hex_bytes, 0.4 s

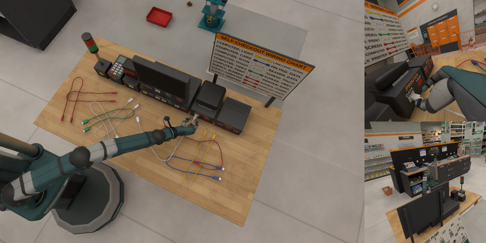R 56 1179 441, 36 50 78, 91 -1 -41, 13, tips 16 28 124, 15 66 125, 7 44 74. Base. Camera 2088, 0 94 35, 100 0 0

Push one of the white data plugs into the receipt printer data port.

7DD8089108107F77FEDDB800800800800800800800800800800800800
